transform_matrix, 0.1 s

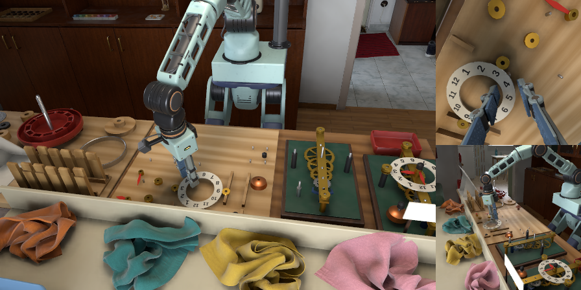R 587 -68 41, -17 4 -98, -64 -76 8, 37. Base. Camera 1243 196 681, -77 -20 -61, -21 98 -6
matrix: 0.745 -0.645 -0.172 0.587 -0.649 -0.760 0.037 -0.068 -0.154 0.084 -0.984 0.041; gripper: 0.037
base: 0.000 0.000 0.000

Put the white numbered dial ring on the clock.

matrix: 0.745 -0.645 -0.171 0.587 -0.649 -0.760 0.036 -0.068 -0.153 0.084 -0.985 0.041; gripper: 0.012
